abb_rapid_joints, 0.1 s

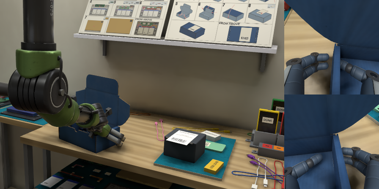R joints -19 -11 80 56 -23 51, 510 -84 832, 74 -10 -66, -10 -99 4, 40, tips 0 -29 129, 12 28 130, -12 28 130. L joints -8 -10 82 60 -41 42, 518 114 840, 72 0 -70, -2 -100 -2, 15, tips 0 18 128, 12 -14 130, -12 -14 130. Torso joints 773. Base. Camera -387 -789 1308, 81 53 -24, 56 -83 5
T_ROB_R: MoveAbsJ [-18.8,-10.9,80.0,56.1,-23.4,51.2], vmax, fine, tool0;
T_ROB_R: g_MoveTo 39.8;
T_ROB_R: Set_thumb [0.0,-28.7,129.2];
T_ROB_R: Set_index [11.5,28.2,130.3];
T_ROB_R: Set_middle [-11.5,28.3,130.5];
T_ROB_L: MoveAbsJ [-7.7,-10.4,82.1,59.7,-40.6,41.9], vmax, fine, tool0;
T_ROB_L: g_MoveTo 15.1;
T_ROB_L: Set_thumb [0.0,18.3,128.1];
T_ROB_L: Set_index [11.5,-14.0,130.0];
T_ROB_L: Set_middle [-11.5,-13.9,130.4];
Set_torso [773.5];
Set_base [0.0,0.0,0.0];

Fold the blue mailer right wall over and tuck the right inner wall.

T_ROB_R: MoveAbsJ [-17.6,-12.3,81.6,59.1,-25.2,48.8], vmax, fine, tool0;
T_ROB_R: g_MoveTo 39.5;
T_ROB_R: Set_thumb [0.0,-28.9,129.1];
T_ROB_R: Set_index [11.5,27.7,130.1];
T_ROB_R: Set_middle [-11.5,27.7,130.2];
T_ROB_L: MoveAbsJ [-7.0,-11.1,83.8,59.8,-42.2,42.0], vmax, fine, tool0;
T_ROB_L: g_MoveTo 14.5;
T_ROB_L: Set_thumb [0.0,17.4,127.3];
T_ROB_L: Set_index [11.5,-13.6,130.0];
T_ROB_L: Set_middle [-11.5,-13.5,130.4];
Set_base [0.0,-0.1,0.0];
